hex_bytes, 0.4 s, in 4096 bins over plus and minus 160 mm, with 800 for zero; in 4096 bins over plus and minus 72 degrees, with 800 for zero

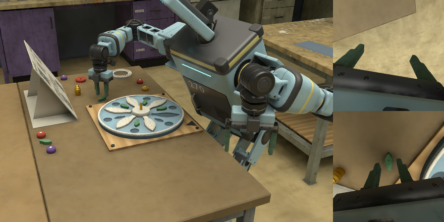R -305 798 1736, 1 100 0, 91 0 -41, 38. L 238 593 931, 0 100 0, 99 0 -13, 110. Base. Camera 835, 1 46 89, 100 -1 0

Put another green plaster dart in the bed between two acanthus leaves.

8078008D7800800800A6D800800800800800800000800800800
